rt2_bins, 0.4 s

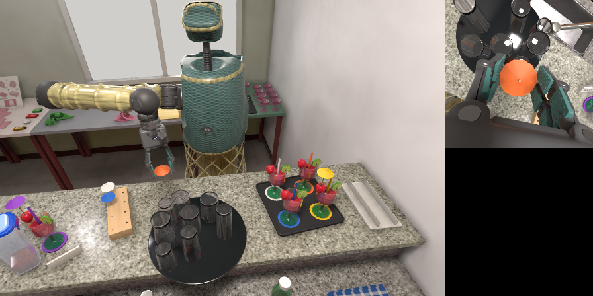R 663 -84 1383, 30 14 -94, 45 -89 1, 53. Base. Camera 1267 190 1954, -79 -8 -61, -9 100 -2

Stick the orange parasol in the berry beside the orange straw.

0 103 192 160 128 128 128 141 128 128 128
